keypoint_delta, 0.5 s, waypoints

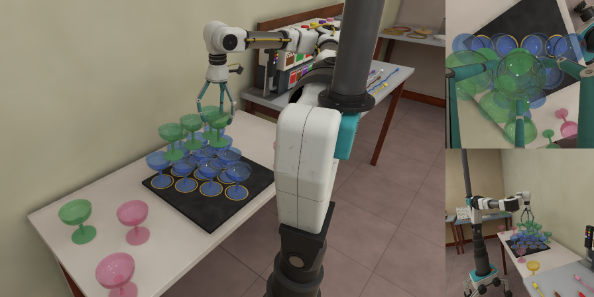R -15 513 993, 0 100 -1, -22 -1 -98, 85, tips 0 -49 199, 43 24 200, -42 24 200. Base. Camera 771, 0 55 84, 100 0 0

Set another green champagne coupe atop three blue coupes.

R499514500498500486504500513t500505500i494496500m507497499 B500500500
